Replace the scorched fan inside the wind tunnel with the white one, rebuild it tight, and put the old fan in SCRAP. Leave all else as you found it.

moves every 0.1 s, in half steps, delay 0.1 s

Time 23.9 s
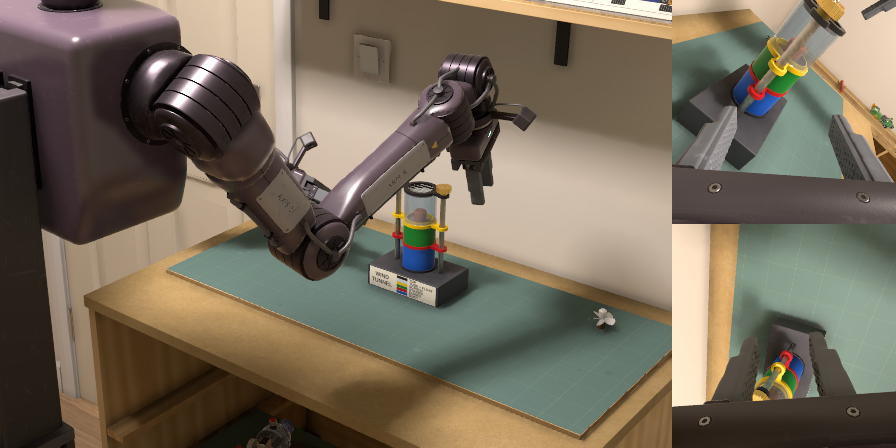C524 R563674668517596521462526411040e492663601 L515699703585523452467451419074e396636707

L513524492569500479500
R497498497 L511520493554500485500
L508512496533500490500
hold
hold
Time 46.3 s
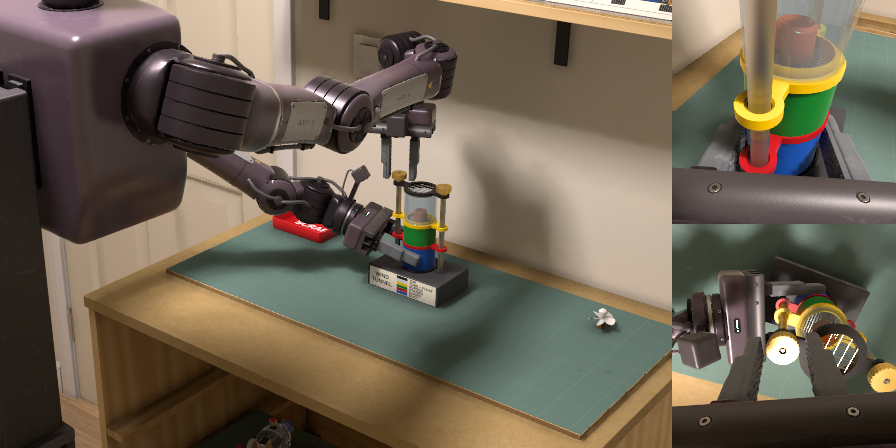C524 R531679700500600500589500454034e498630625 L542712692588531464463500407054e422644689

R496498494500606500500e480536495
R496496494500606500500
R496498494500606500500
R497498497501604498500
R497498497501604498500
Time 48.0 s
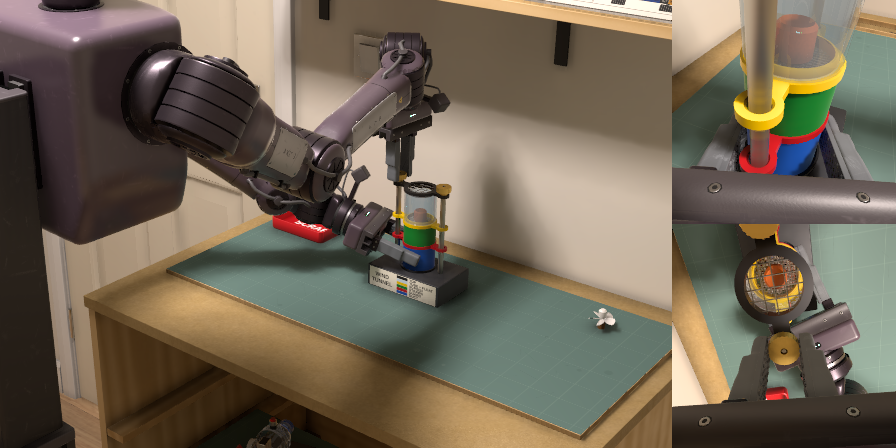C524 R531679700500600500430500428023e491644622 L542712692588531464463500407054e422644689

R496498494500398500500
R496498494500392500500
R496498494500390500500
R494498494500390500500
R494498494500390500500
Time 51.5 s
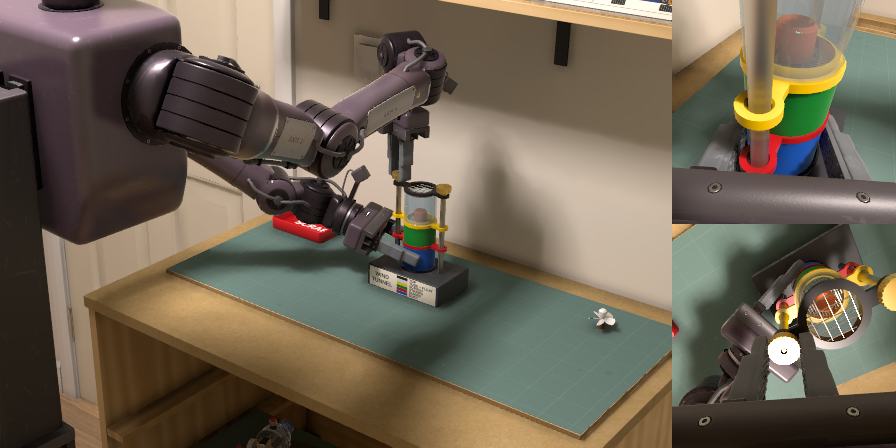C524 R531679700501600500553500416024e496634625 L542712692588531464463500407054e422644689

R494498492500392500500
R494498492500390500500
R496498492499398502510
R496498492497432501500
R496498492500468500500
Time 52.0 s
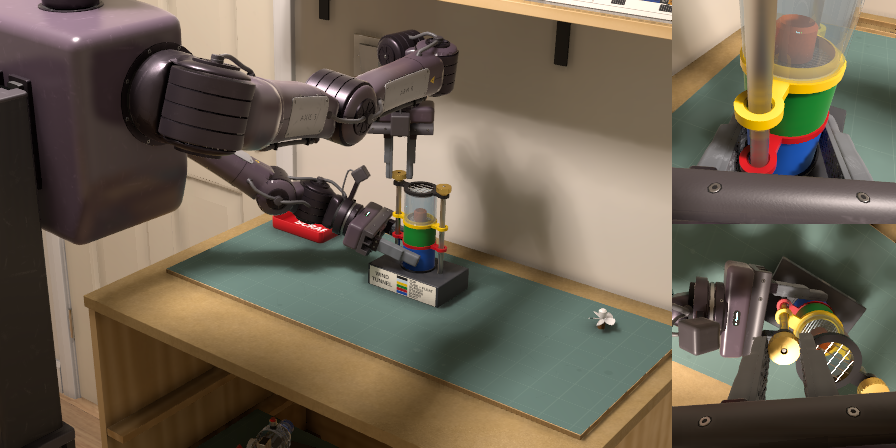C524 R531679701500600500600500500024e502623626 L542712692588531464463500407054e422644689

R496498492500488500500
R496498492
hold
hold
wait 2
R496496494500542500500e494516500
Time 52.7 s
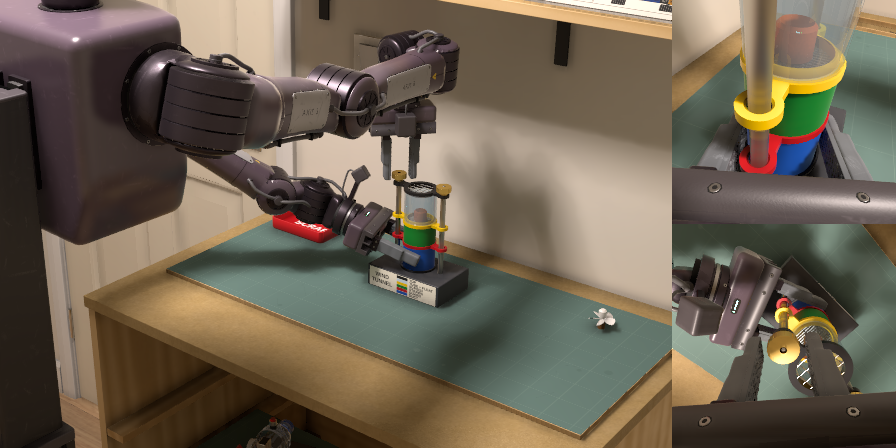C524 R531679700500600500599500515034e503621626 L542712692588531464462500407054e422644689

R496496494500586500500
R494498494500602500500
R496498494500604500500
R494498494500604500500e480538497
R496498494500606500500e476540496
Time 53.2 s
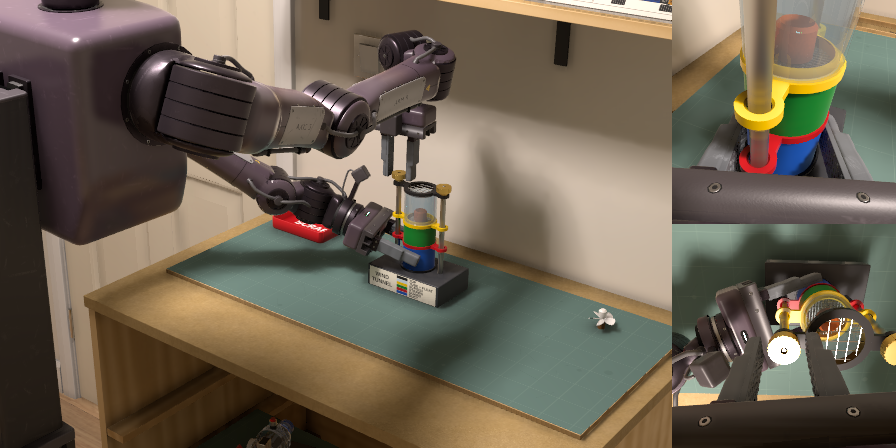C524 R531679700500600500578500437034e499628625 L542712692588531464462500407054e422644689

R496498494500606500500
R496498494499604497500
R496498494499604497500
R497498497500604500500
R499498497500606500500
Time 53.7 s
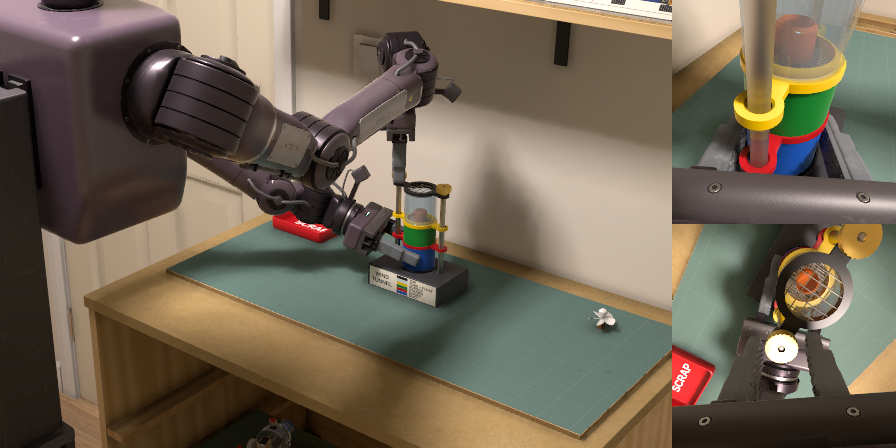C524 R531679700500600500486500401034e493639624 L542712692588531464462500407054e422644689

R499498497501600498481
R498498495501566498500
R498498495500522500500
R499498497500466500500
R499498497500420500500
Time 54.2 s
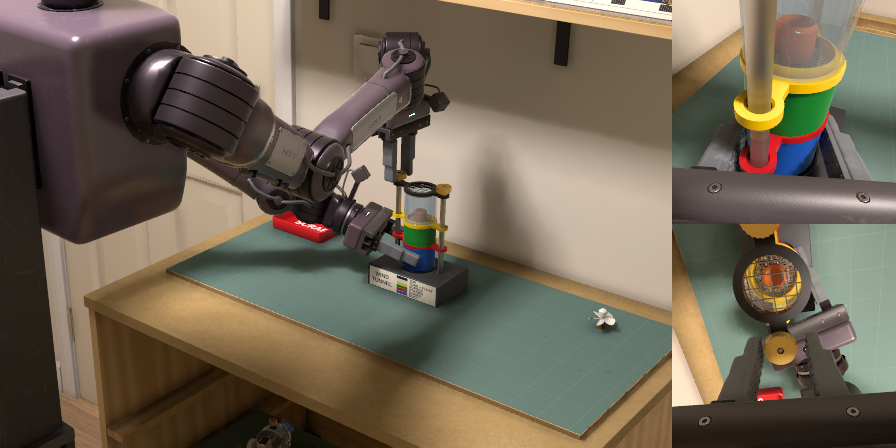C524 R531679700500600500441500419026e491643622 L542712692588531464462500407054e422644689

R497498497500400500500
R494498494499394502500
R494498494499392502500
R496498494500392500500
R496498494500392500500
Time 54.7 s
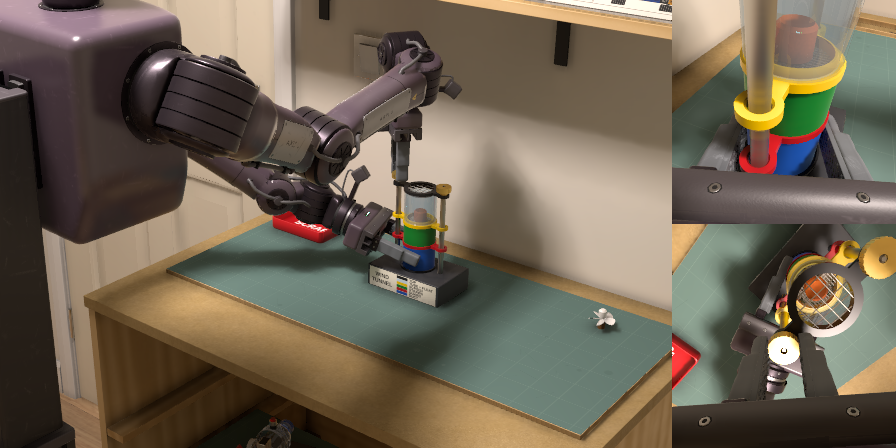C524 R531679700500600500526500403023e494638624 L542712692588531464463500407054e422644689

R496498494500392500500
R496498494500394500500
R496498494500394500500
R496498494500394500500e521462501
R496498494500402500510
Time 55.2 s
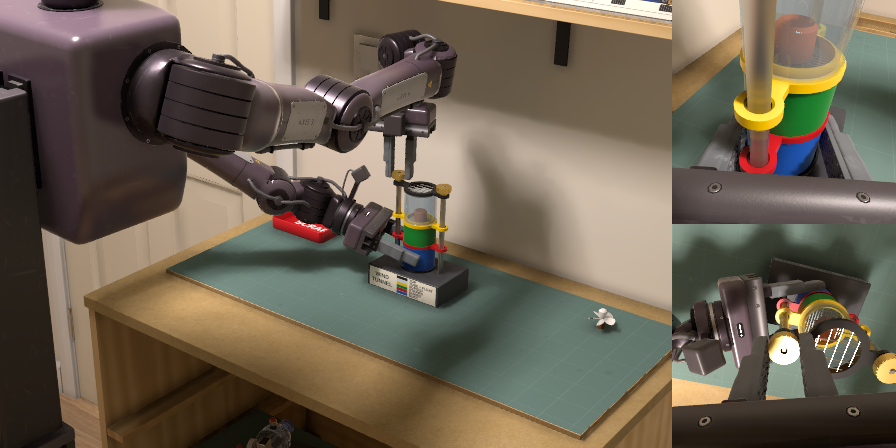C524 R531679700500600500596500473023e501626625 L542712692588531464463500407054e422644689

R496498492500434500500
R496498492500478500500
R496498494500534500500
R496498494500578500500e492522499
R496496494500598500500
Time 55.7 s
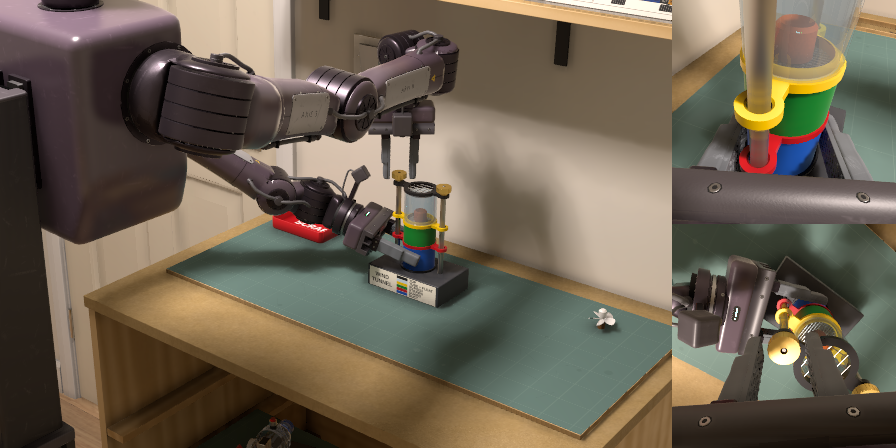C524 R531679700500600500600500492033e502623625 L542712692588531464462500407054e422644689

R496496494500606500500
R494496494500606500500e480536497
R494498494500606500500e478540497
R496498494500606500500e480534495
R498498495500606500500
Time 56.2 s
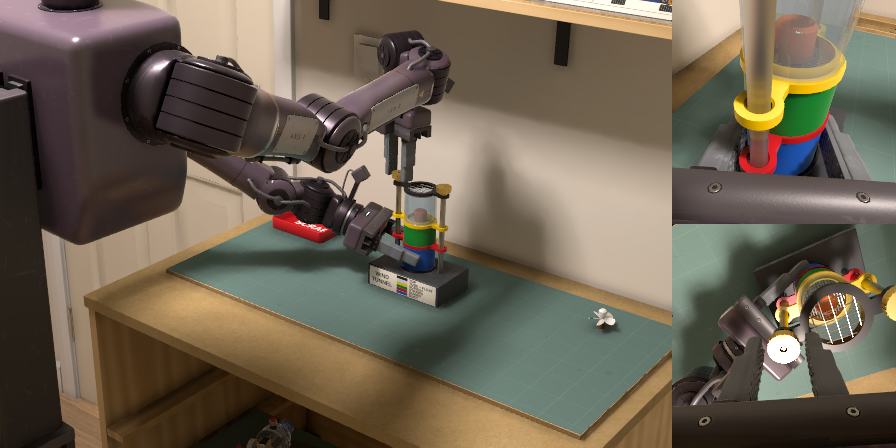C524 R531679700500600500546500411033e496633625 L542712692588531464462500407054e422644689

R498498495500604500500
R497498497498604499500
R497496497499604497500
R497498497501598498482
R497500497500566500500
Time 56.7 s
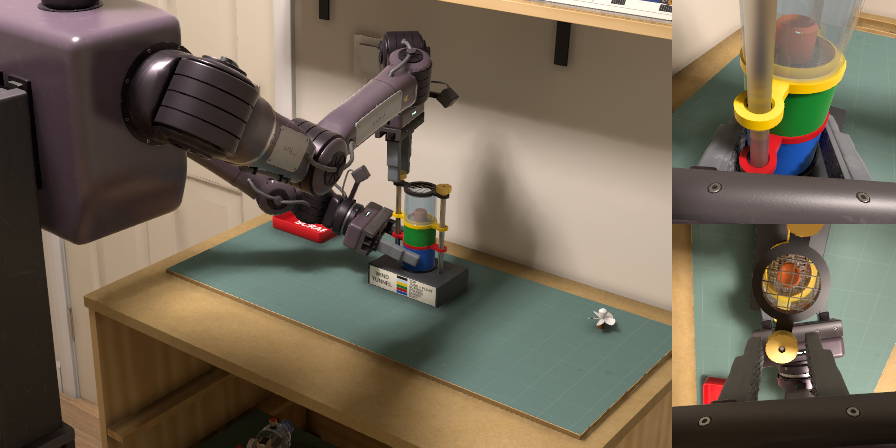C524 R531679700500600500448500414033e492641623 L542712692588531464462500407054e422644689

R499498496500528500500
R499498496500508500500
hold
hold
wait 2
R496498492500456500500
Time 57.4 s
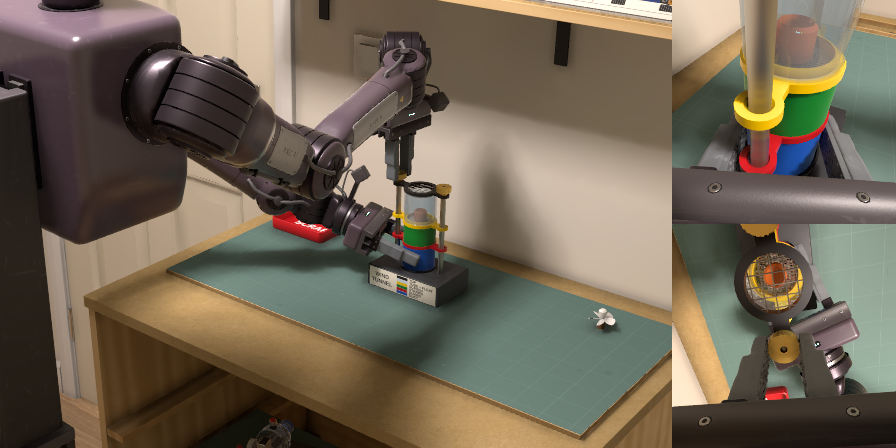C524 R531679700500600500430500428024e491643622 L542712692588531464462500407054e422644689

R496498492500414500500
R496498492500398500500
R498498493500392500500
R498498493500390500500
R498498495500390500500
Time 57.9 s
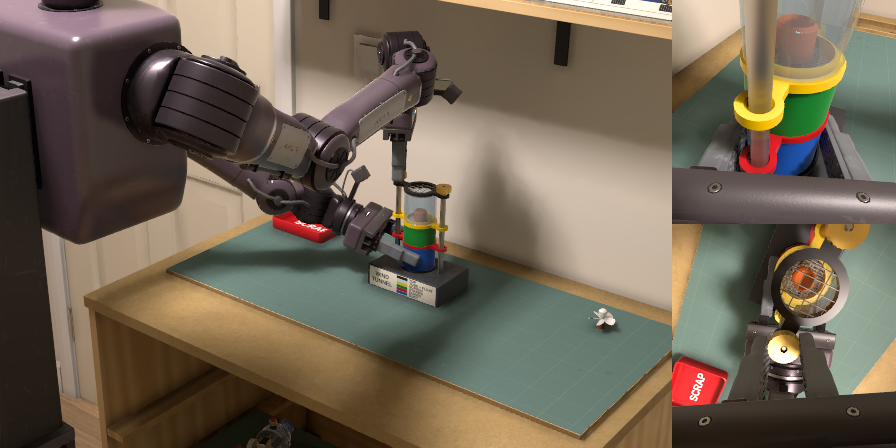C524 R531679700500600500494500400024e493639624 L542712692588531464463500407054e422644689

R498498495500390500500
R498498495500390500500
R498498495500390500500
R498498495500392500500
R496498494500394500500
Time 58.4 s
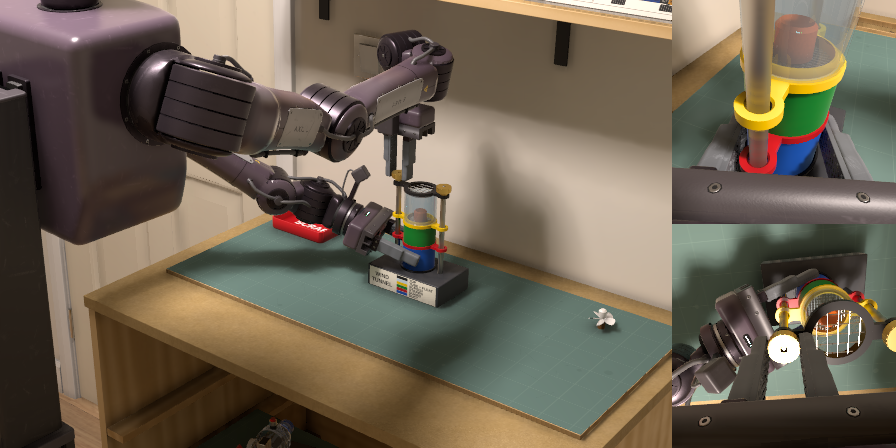C524 R531679700500600500583500444024e499628625 L542712692588531464462500407054e422644689

R496498494500400500510e513474500
R496498494500432500500
R496498494500476500500
R495498496500532500500
R496496494500578500500
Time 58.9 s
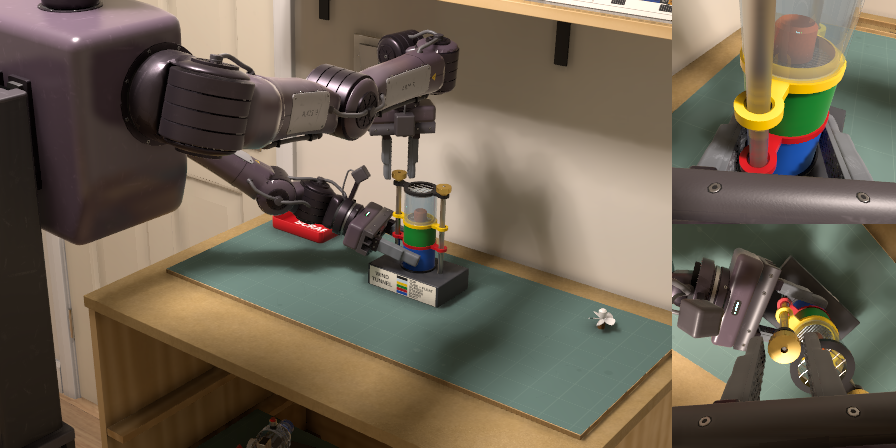C524 R531679700500600500599500512034e502622626 L542712692588531464462500407054e422644689

R496496494500600500500e488528498
R496496494500606500500
R494498494500606500500
R496498494500606500500
R496498494500604500500
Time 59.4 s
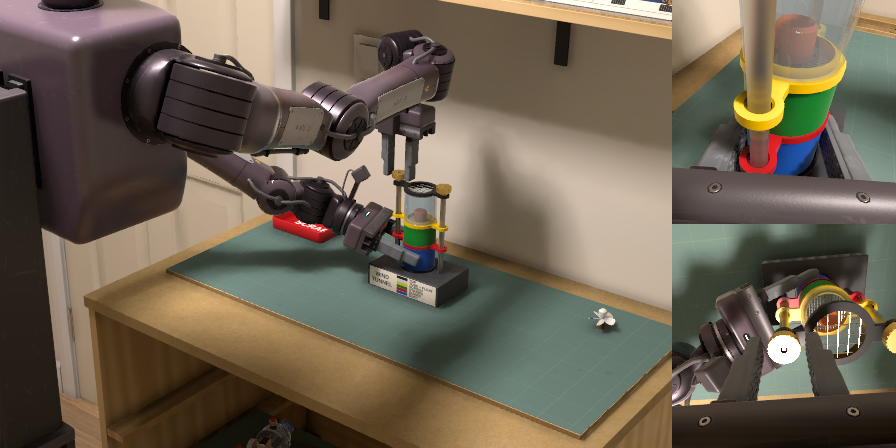C524 R531679700500600500563500422034e497632625 L542712692588531464462500407054e422644689

R496498494501604498500
R498498495499606497500
R497498497500604500500
R497498497500604500500
R497498497500598500481
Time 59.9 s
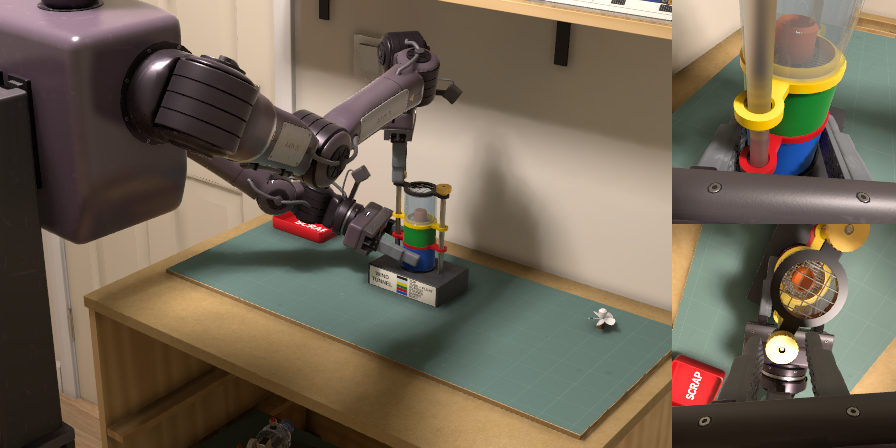C524 R531679700500600500476500403034e493639624 L542712692588531464462500407054e422644689

R497498497500566500500
R498498495500522500500
R499498496500466500500
R499498497500422500500
R495498496500400500500
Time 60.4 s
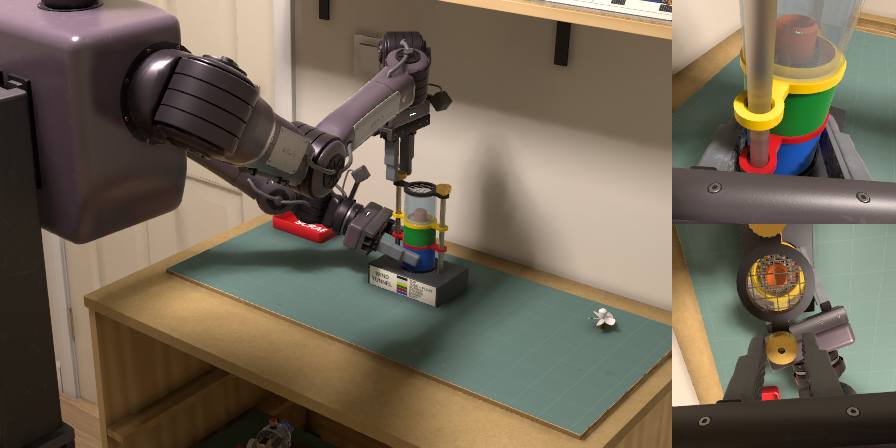C524 R531679700500600500441500419024e491642623 L542712692588531464463500407054e422644689

R494498494500392500500
R494498494500392500500
R494498494500392500500
R494498494500392500500
R494498494499390502500
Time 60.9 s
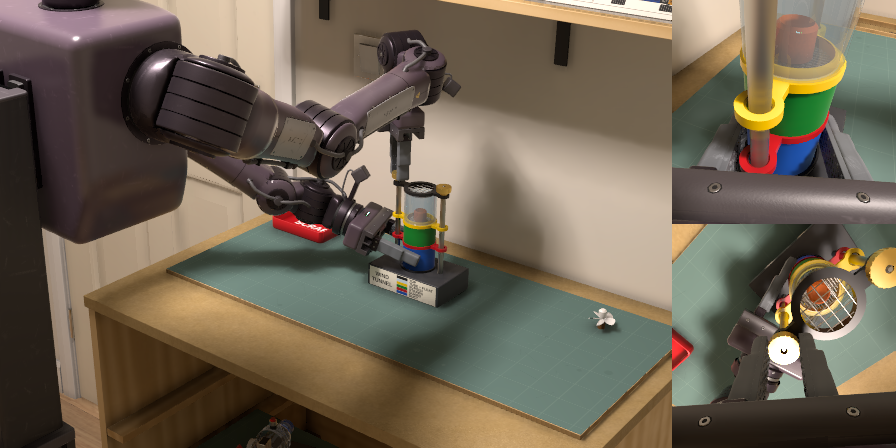C524 R531679700500600500535500406023e495634625 L542712692588531464463500407054e422644689

R494498494499390502500e529454502
R494498494500392500500e523460502
R494498494500394500500e521460501
R496496492499400502500e515468501
R496494492499434502500
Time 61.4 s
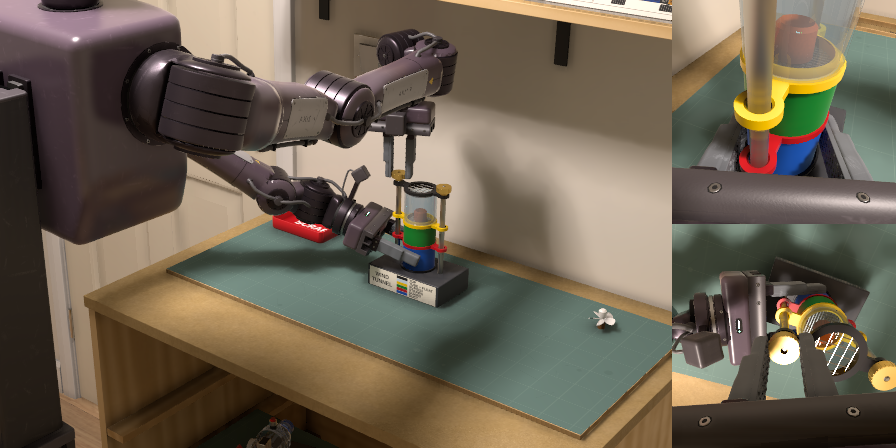C524 R531679700500600500598500482023e502623626 L542712692588531464463500407054e422644689

R496492494500470500500
hold
hold
hold
hold
Re496514499
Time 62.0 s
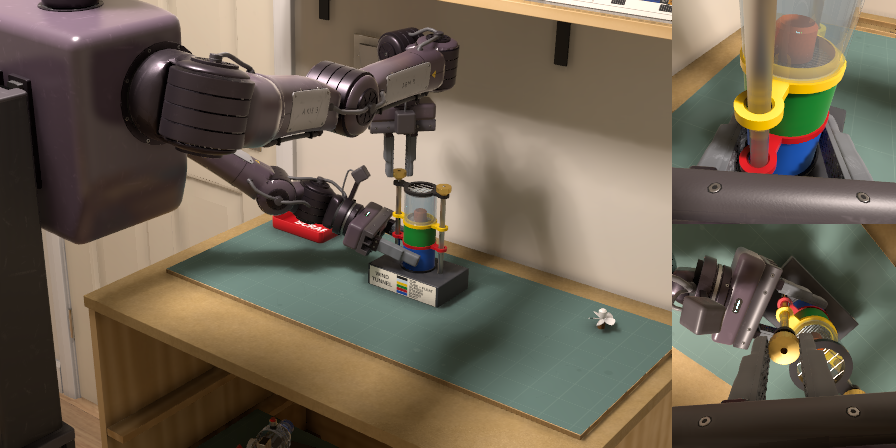C524 R531678700500600500599500514023e503621626 L542712692588531464462500407054e422644689

Re488534498
Re482542498
Re480540497
Re482534496
R496488494
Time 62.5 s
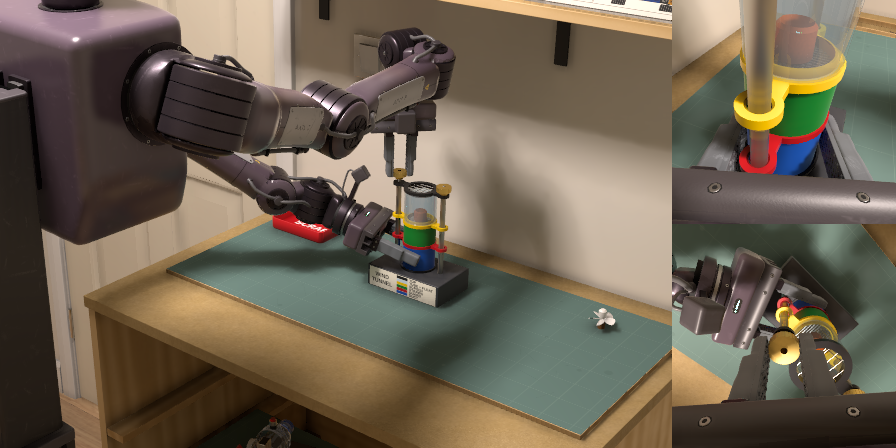C524 R531678700500600500599500514023e498629626 L542712692588531464462500407054e422644689

R498474493
R511472481507508498500e503500499
R532484462515520495500e493532489
R551496444522532491500
R567498428527540488500e481576464
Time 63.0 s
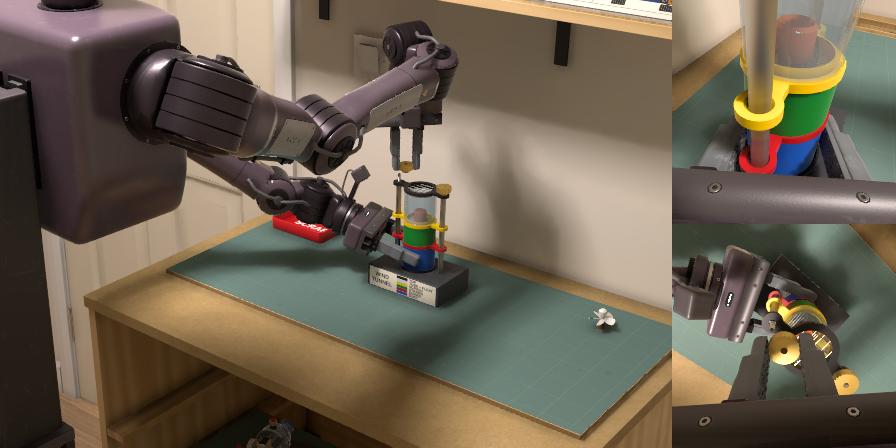C524 R536674695503600508600497503023e492640624 L542712692588531464462500407054e422644689

R576496423529544489500e491578448
R577494425530546487500e507572437
R574500426527550488500e518560430
R565508429524554491500
R544528441515558501500
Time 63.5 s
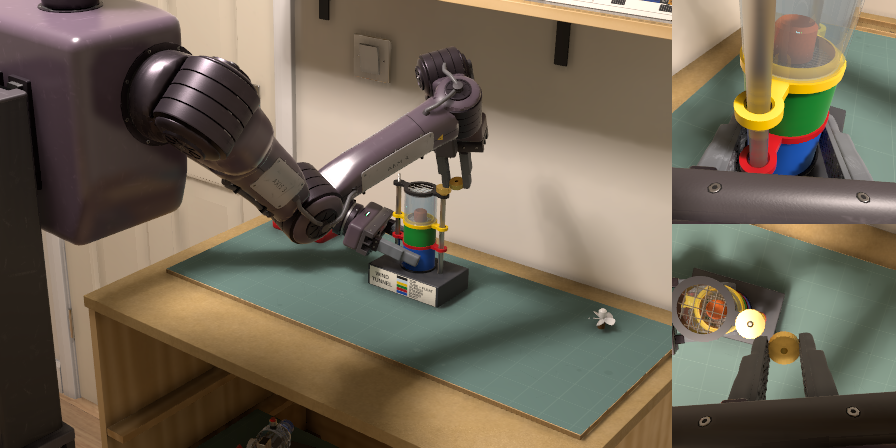C524 R557675675522593529590492457023e491659607 L542712692588531464462500407054e422644689

R518550455507562511500
R499562466500566517500
R492566470497566520500
R489568471497564520500
R487568470497564520500
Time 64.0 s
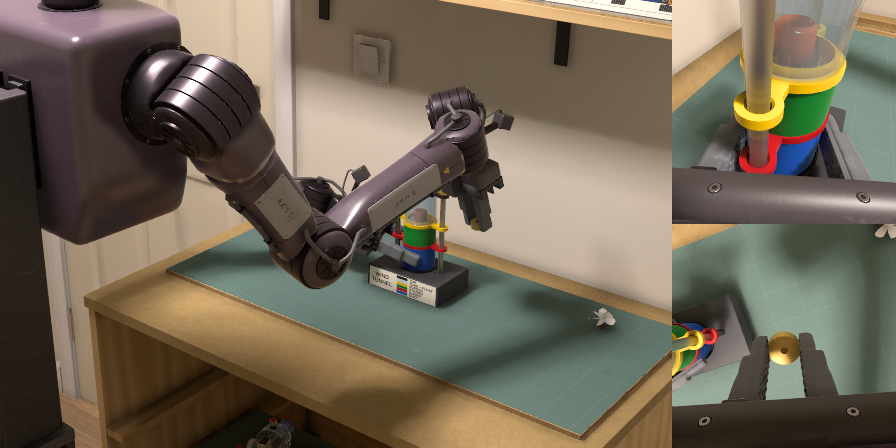C524 R561689665525595518554502416023e493665597 L542712692588531464463500407054e422644689

R486566472497566522500
R486566472497566522500
R486566472497564520500
R486566474497564520500
R488560479498554518500
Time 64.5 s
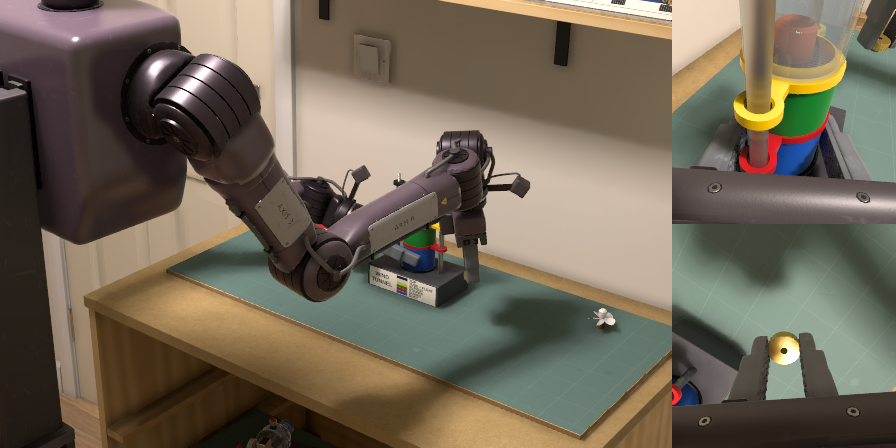C524 R558708657511599503492504400023e492667592 L542712692588531464463500407054e422644689

R490550486500538513500
R493540491500522506500
R496534494499510502500
R497530497
R496528499500500500517
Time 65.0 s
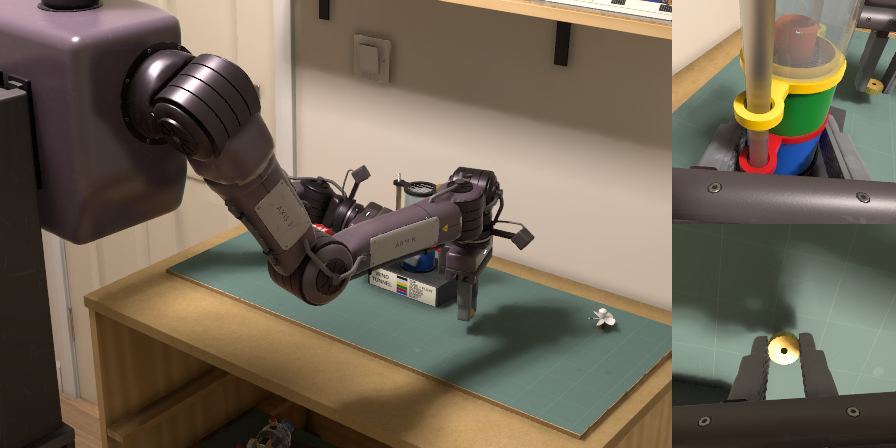C524 R557723654500600500460500408023e493668591 L542712692588531464462500407054e422644689

R498520499
R498506499502500501500
hold
R496498499500500500500
hold
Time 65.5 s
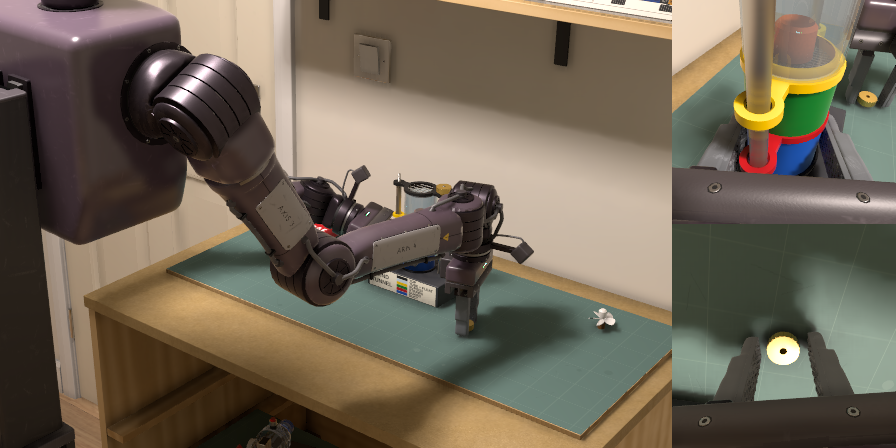C524 R557727654500600500460500409040e493668590 L542712692588531464463500407054e422644689

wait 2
R498498499
hold
R498486499
R498468499500500500493
R497458501
R497458501
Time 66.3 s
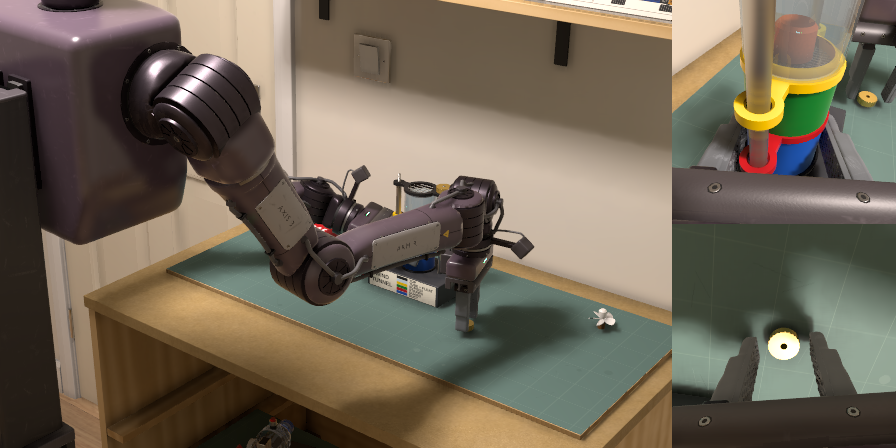C524 R557724654500600500460500409040e493668591 L542712692588531464462500407054e422644689

R500450506503504499500
R503440516506510496500
R506426525508514494500
R507412530508516494500
R507404534510516495500
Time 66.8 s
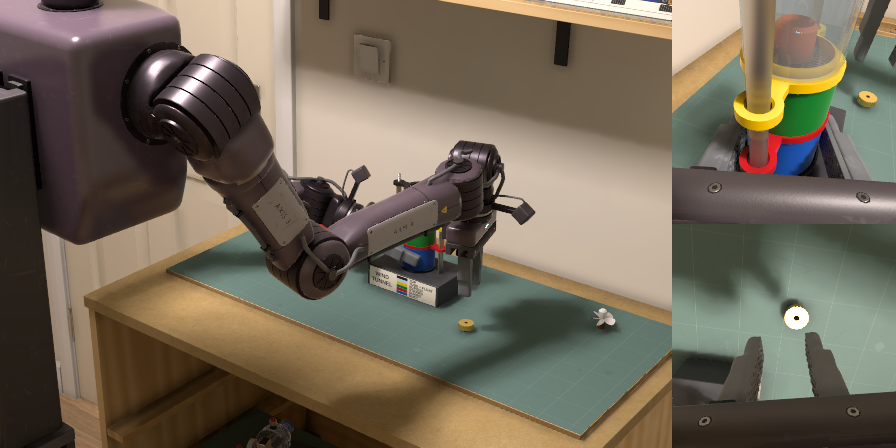C524 R558709657503600504454505411033e492667595 L542712692588531464462500407054e422644689

R509402535511518493500
R509402535511518493500
R507404534510518495500
R496420541505528498500
R478442550499542504500
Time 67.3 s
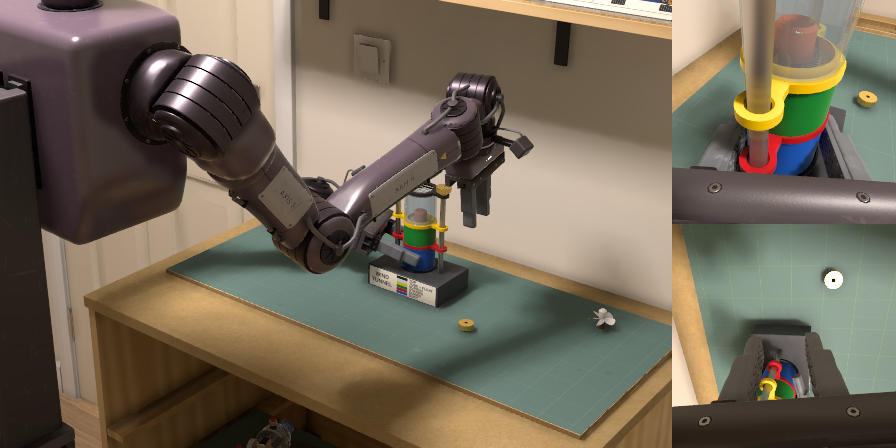C524 R561682668509599513440516422033e494661603 L542712692588531464462500407054e422644689

R464468555492552512500
R452490558490558516500
R455500550490552516500
R463500538492540512500
R478498522495524507500
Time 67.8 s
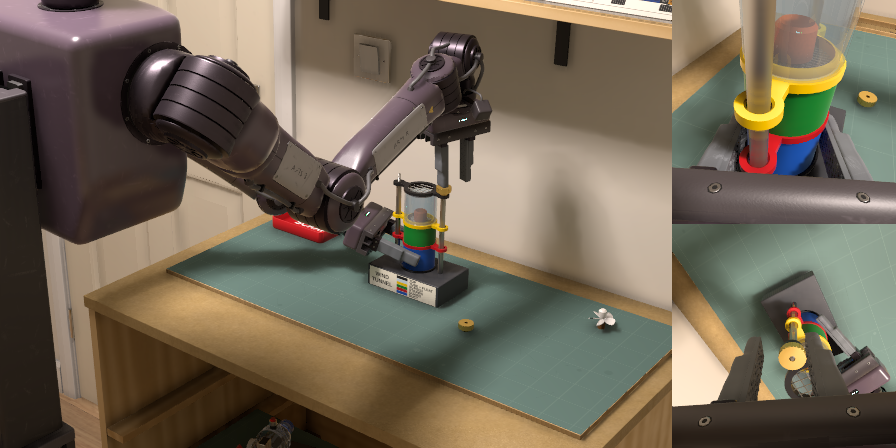C524 R552675683503600503409504458033e498650612 L542712692588531464462500407054e422644689

R489498507
hold
R499498496500500500500
hold
hold
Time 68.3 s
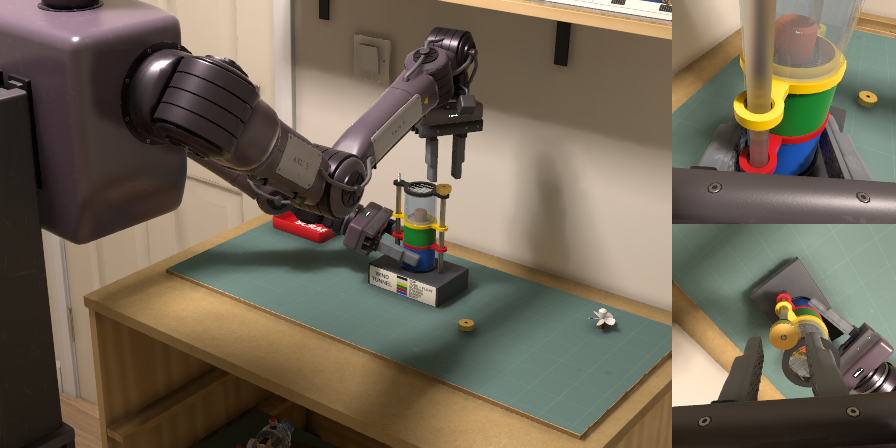C524 R549674686500600500405500468033e498647615 L542712692588531464462500407054e422644689

R497506497
R497516497500500500482
R499522497
R499524497500498500500
R499516497500468500500
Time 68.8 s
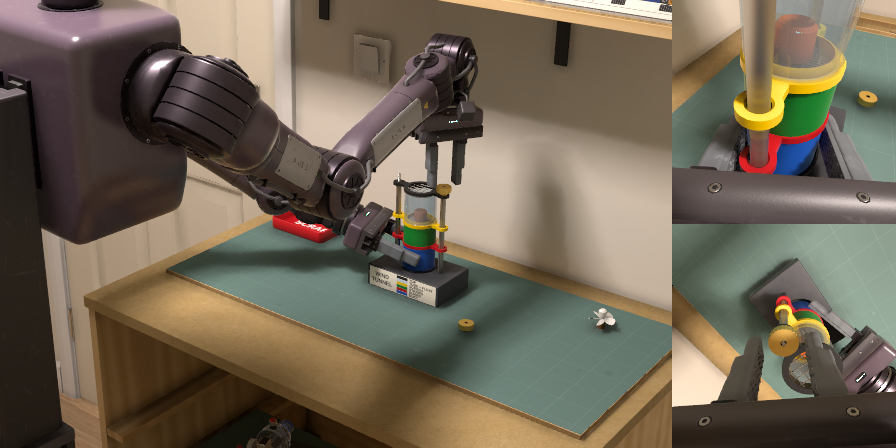C524 R549678686500600500405500468033e498648614 L542712692588531464462500407054e422644689

R497504497500426500500
R496498499502402501500
R497498497502394501500
R499498497500392500500
R499498497500392500500
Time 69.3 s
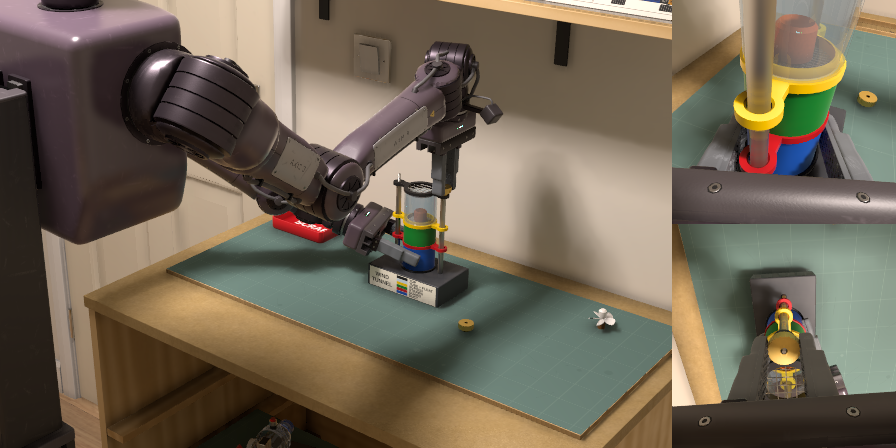C524 R549680686500600500456500410024e497647616 L542712692588531464462500407054e422644689

R497498497502392501500
R497498497500392500500e512480508
R497498497500392500500
R497498497500392500500
R497498497500392500500
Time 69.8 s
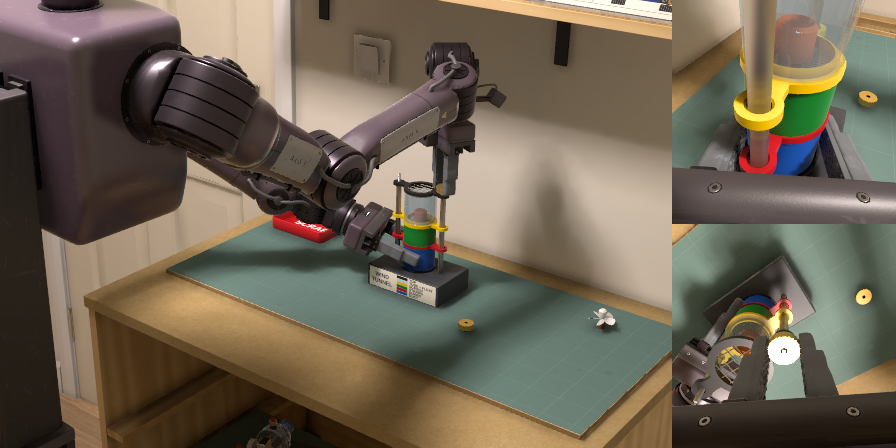C524 R549680686500600500547500412024e498644618 L542712692588531464463500407054e422644689

R499498497500392500500
R499498497500392500500
R499498497502394501510
R499498497502422501500e524472498
R499498496500464500500
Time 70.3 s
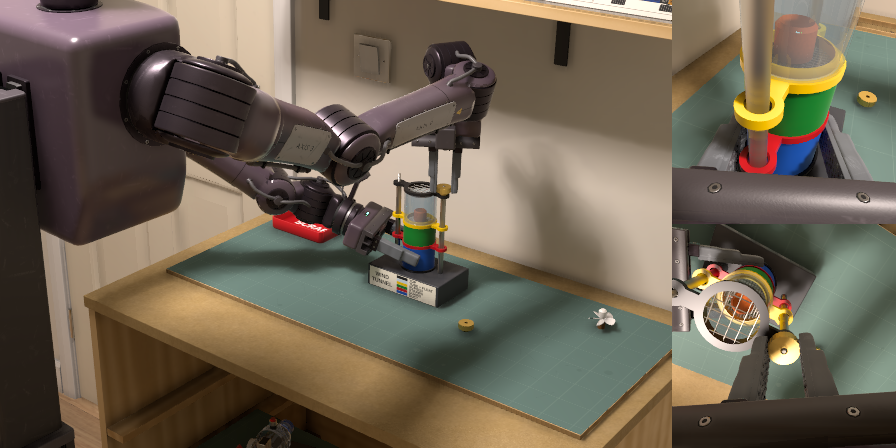C524 R549680686500600500600500497024e504635620 L542712692588531464463500407054e422644689

R498498495500518500500
R497498497500572500500
R495496496500600500500
R495496496500606500500
R495496496500608500500
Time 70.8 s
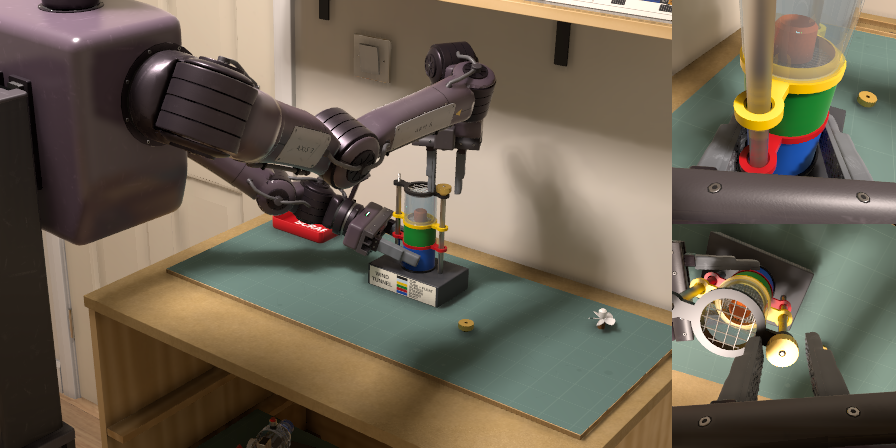C524 R549680686500600500594500467034e502638619 L542712692588531464462500407054e422644689

R495498496501608498500
R497498497501606498500
R497498497500608500500
R497498497500608500500
R497498497498606499500
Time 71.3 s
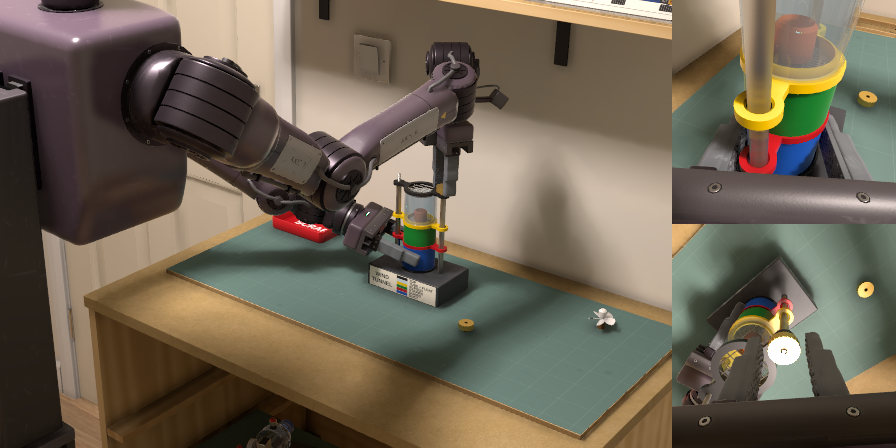C524 R549680686500600500518500402034e497645617 L542712692588531464462500407054e422644689

R499498497498606499500
R499498497500608500500
R497498497500608500500
R497498497500606500481
R499498497500578500500
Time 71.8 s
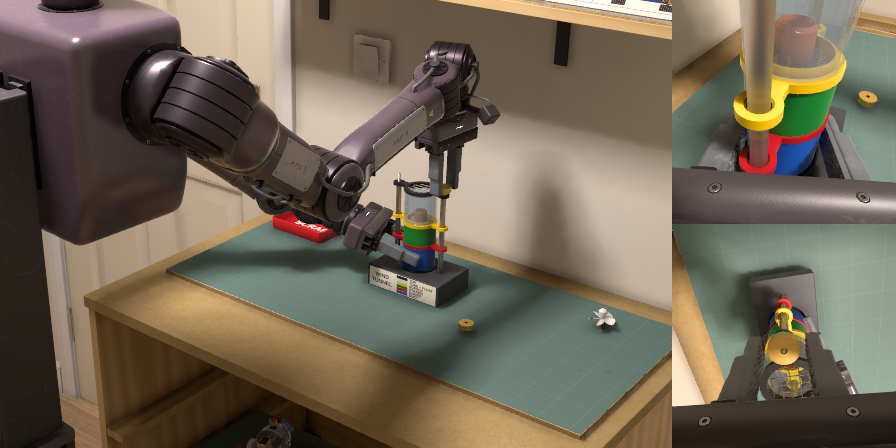C524 R549680686500600500424500435034e497648615 L542712692588531464462500407054e422644689

R499498497500540500500
hold
R496498499500502500500
hold
hold
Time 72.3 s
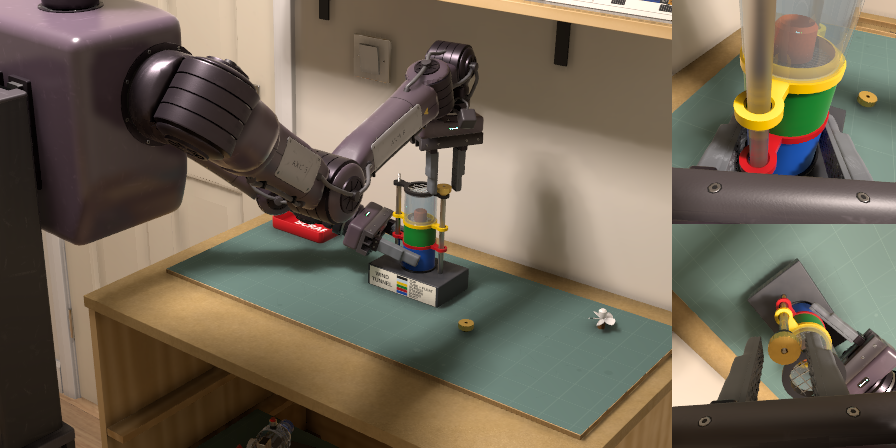C524 R549680686499600500405500468034e497649614 L542712692588531464462500407054e422644689

R499498497
hold
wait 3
R500498500
hold
hold
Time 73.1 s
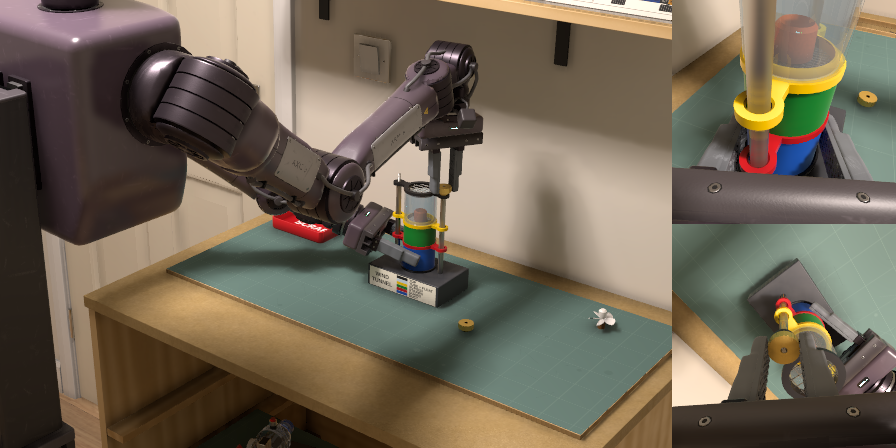C524 R549680686499600500405499468024e498649614 L542712692588531464462500407054e422644689

R500498500500456500500
R500498500500412500500
R500498500502396501500
R500500500502392501500
R500500500503390499500
